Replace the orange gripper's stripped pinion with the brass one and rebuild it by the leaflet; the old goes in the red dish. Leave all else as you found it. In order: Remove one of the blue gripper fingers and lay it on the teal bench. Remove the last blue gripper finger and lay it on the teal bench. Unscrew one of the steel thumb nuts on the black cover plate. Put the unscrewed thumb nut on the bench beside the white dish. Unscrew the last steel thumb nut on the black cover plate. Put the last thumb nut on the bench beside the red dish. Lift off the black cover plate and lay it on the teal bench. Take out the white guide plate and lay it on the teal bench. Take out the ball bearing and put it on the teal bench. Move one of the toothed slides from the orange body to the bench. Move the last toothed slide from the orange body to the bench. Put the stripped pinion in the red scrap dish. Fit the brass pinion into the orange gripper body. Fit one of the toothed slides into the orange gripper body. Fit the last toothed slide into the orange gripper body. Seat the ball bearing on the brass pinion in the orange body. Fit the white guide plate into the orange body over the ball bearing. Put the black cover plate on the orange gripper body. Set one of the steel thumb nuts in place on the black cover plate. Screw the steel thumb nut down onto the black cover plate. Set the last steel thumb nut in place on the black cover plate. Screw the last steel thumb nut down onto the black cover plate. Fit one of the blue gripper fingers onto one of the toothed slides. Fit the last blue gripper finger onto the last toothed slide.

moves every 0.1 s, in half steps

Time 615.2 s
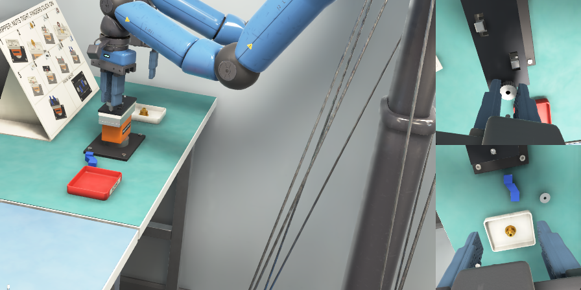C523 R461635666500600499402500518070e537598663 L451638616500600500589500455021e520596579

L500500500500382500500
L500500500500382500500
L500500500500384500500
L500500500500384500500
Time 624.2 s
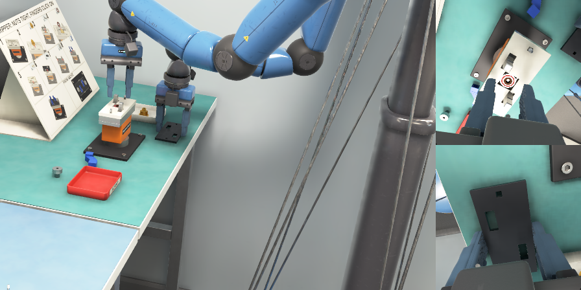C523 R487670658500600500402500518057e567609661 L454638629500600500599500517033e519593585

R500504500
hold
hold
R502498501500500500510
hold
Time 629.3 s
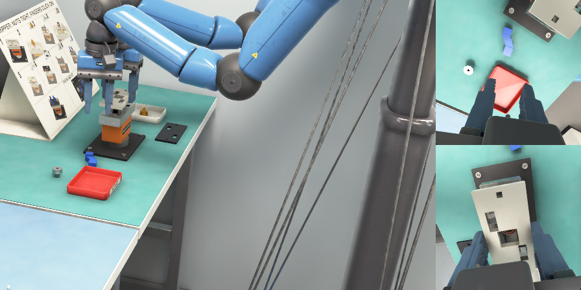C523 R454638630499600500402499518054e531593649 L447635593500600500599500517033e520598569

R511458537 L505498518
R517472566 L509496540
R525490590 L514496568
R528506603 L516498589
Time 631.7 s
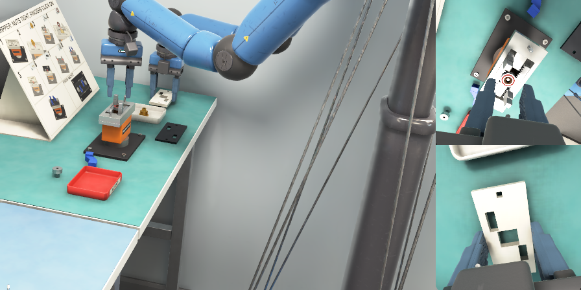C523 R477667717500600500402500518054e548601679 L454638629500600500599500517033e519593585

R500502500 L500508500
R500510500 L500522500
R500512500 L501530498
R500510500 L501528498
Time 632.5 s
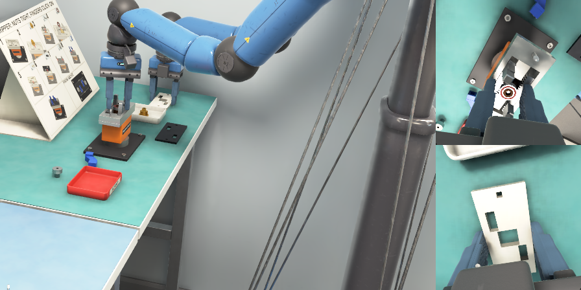C523 R477670717500600500402500518054e547601679 L454645629500600500599500517033e519594584

hold
hold
R500500500500500500510 L502500501500502500468
hold
hold
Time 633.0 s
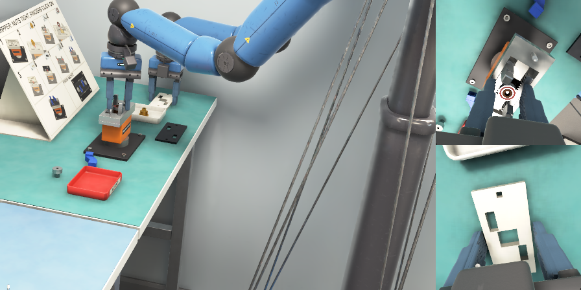C523 R477670717500600500402500518064e547601679 L454646629500600500599500516033e520594584

hold
hold
hold
R501496498 L501492498
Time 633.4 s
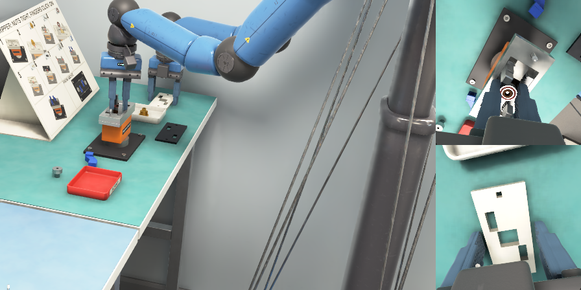C523 R477670717500600500402500518064e547601679 L454645629500600500599500516021e520594585

R501488498 L501480498
R498476489 L497462493
R490462469 L491440484
R483452444 L478442465
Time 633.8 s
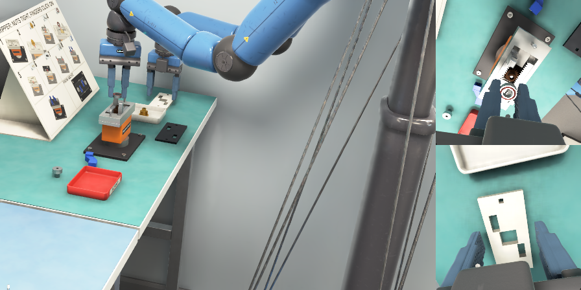C523 R476665714500600500402499518064e548602678 L453637628500600500599500516021e519593584

R475450424 L461464437
R471452412 L451496420
R470454406 L448524417
R470456406 L450546421
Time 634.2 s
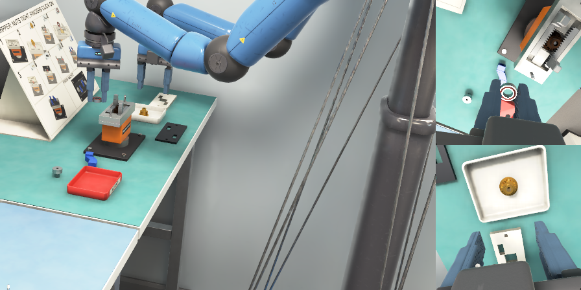C523 R469653692500600501402499518064e547602672 L442637610500600500599500516021e514592578

R469460408 L454558426
R469462408 L458568434
R470462406 L465578442
R469462405 L473584452
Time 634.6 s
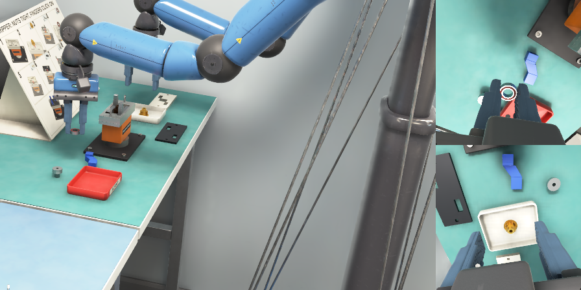C523 R463644671500600501402499518064e542601666 L433653596501600500599499516021e510591572

R467466404 L480584466
R468470402 L487570481
R470472403 L494550491
R472476407 L498526499
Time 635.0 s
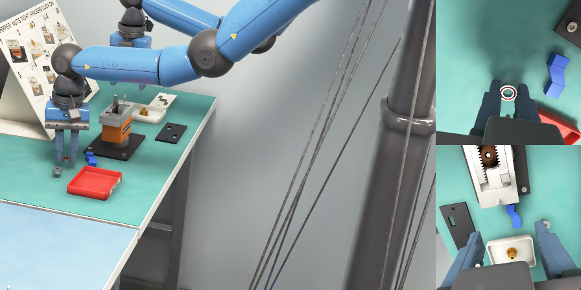C523 R456638650500600501402500518064e535597658 L431667591500600500599500516021e506588571

R473482413 L502508501
R478492431
R485502455
R493508478
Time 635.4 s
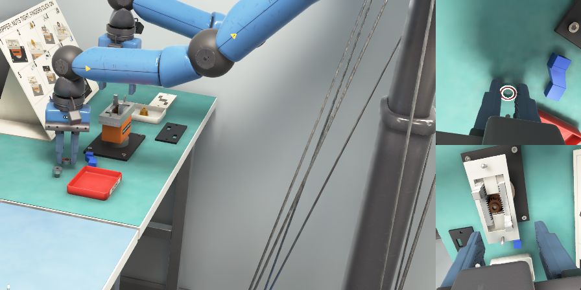C523 R452637636500600501402500518064e529593652 L431667591500600500599500516021e506588571

R497504493
hold
hold
hold
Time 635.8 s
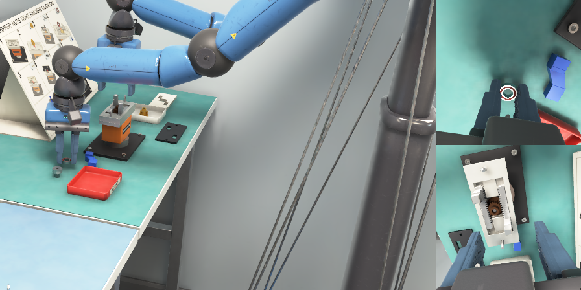C523 R451638636500600500402500518064e529592651 L431667592500600500599500516021e506588571

L501508498
L501514498
L500514500
L499510502
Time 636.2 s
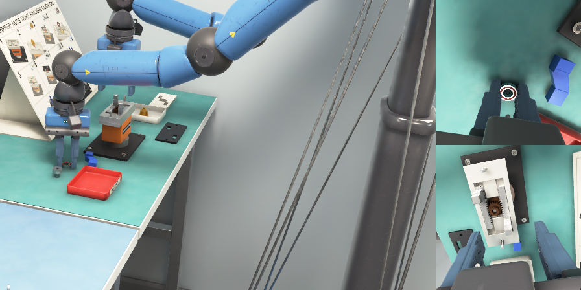C523 R451638636500600500402500518064e529592651 L431670591500600500599500516021e505588571

hold
hold
hold
R500500500500502500460 L500498500500500500510
hold
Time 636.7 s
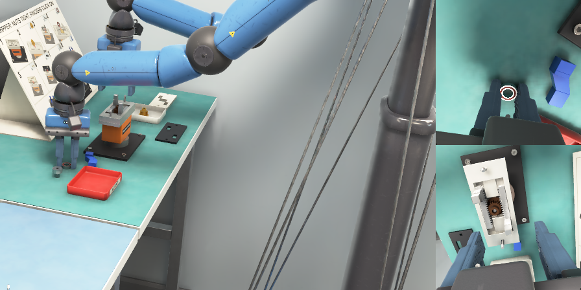C523 R451638636500600500402500518064e529592651 L431670592500600500599500516021e504587571

L500500500
hold
hold
hold
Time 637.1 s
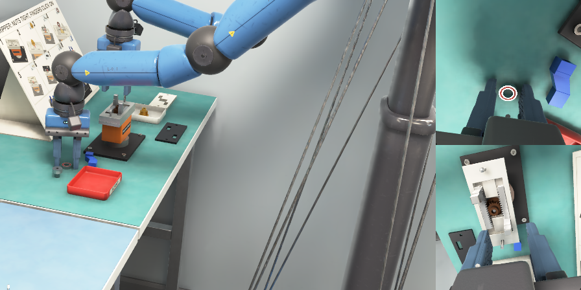C523 R451638636500600500402500519037e529592651 L431670592500600500599500516031e504587571

hold
hold
R502498501 L500498500
R503498509 L500492500
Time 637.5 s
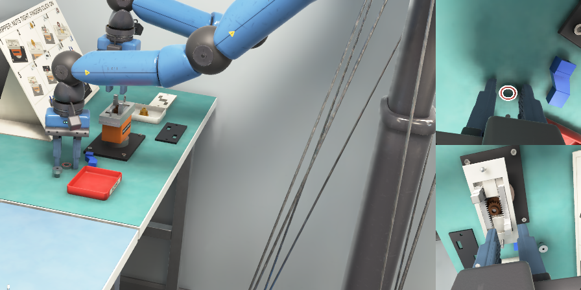C523 R451638636500600500402500519024e529592651 L431670592500600500599500516031e504587571

R506496523 L500482500
R511494547 L503464502500502500500
R515492566 L509442509500506500500
R516492575 L518426520500512500500
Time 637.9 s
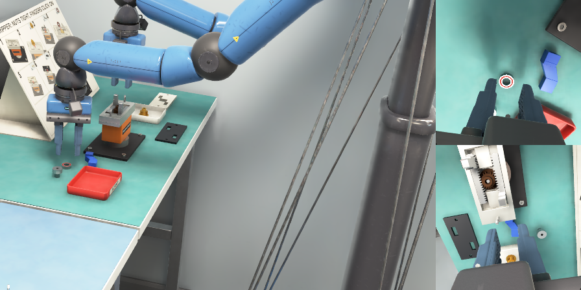C523 R454636648500600500402500518024e531595655 L432660593500600500599500513031e508590571

R514492571 L525418530500516500500
R512494552 L536420540501516498500
R507496532 L542426549500518497500
R502498514 L545434554498520499500
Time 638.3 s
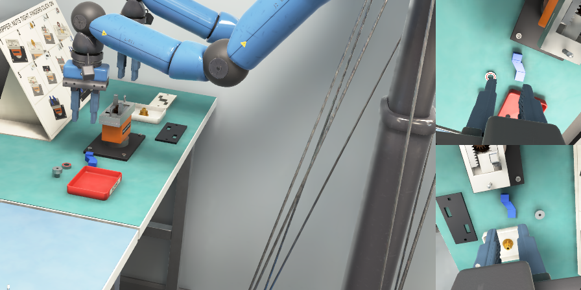C523 R456635658500600500402500518024e533596660 L440643602500600500600500500031e513593573

R499498504 L549442559500520500500
L555452565501518498500
L558462567500516497500
L554486562500514497500
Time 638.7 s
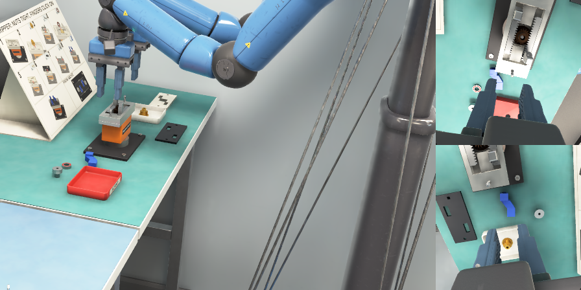C523 R455635658500600500402500518024e533596660 L450634615500600500599500488031e518595579

L544510553500512500500
L524522532
L509522511501504498500
L503514502501502498500
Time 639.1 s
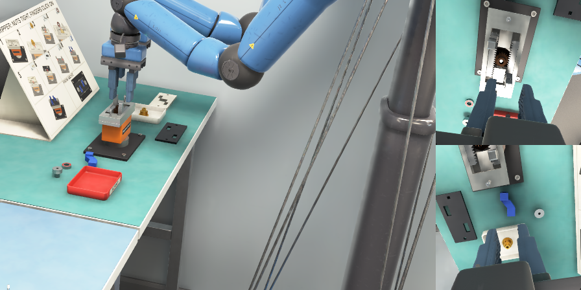C523 R455635658500600500402500518024e533596660 L456637622500600500598500482031e522596581

hold
hold
hold
L502514501500500500494
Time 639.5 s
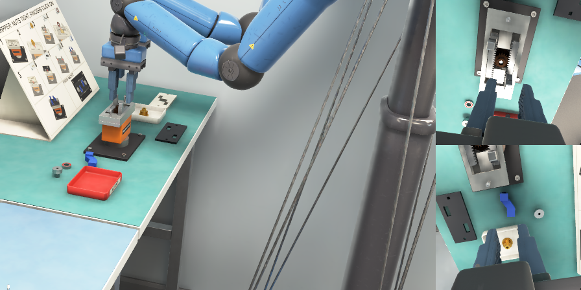C523 R455635658500600500402500518024e533596660 L456638623500600500598500482031e522596581

L500528500
L500528500
L501520498
L500510500
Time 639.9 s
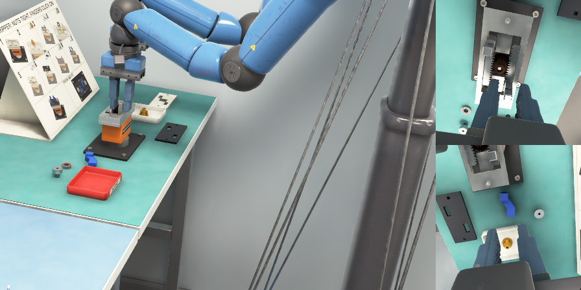C523 R455635658500600500402500519024e533596660 L456643623500600500598500482025e523597580

hold
hold
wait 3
L501500498500500500476
hold
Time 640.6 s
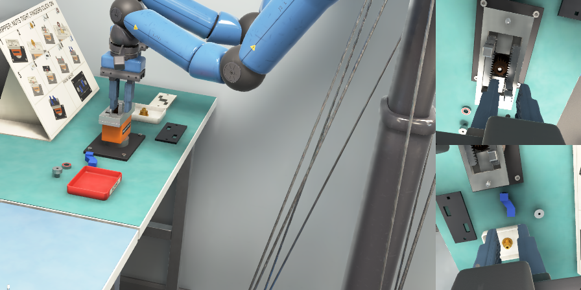C523 R455635658500600500402500519024e533596660 L456644622500600500598500482023e523597580

hold
hold
hold
hold
R501500496 L502484501
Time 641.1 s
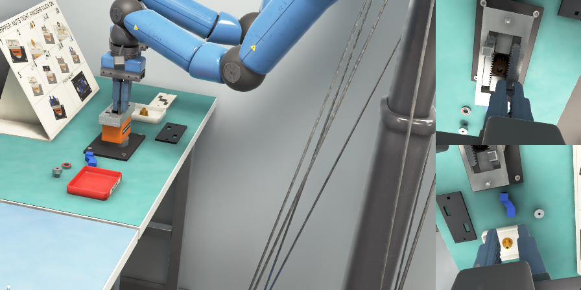C523 R455635658500600500402500519024e533596660 L456644622500600500598500482008e523597580

R498498489 L502458501
R497496476 L505450489
R493496461 L515464469
R492498445 L523492446
